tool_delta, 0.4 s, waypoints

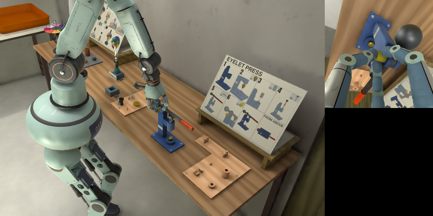R -7 777 1066, 14 98 11, 78 -18 60, 12, tips 0 -11 148, 15 5 145, -14 4 146. Camera 1689, 1 59 81, 100 -1 0

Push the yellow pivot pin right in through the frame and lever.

R499499501499500500488t500512494i496500499m507500498
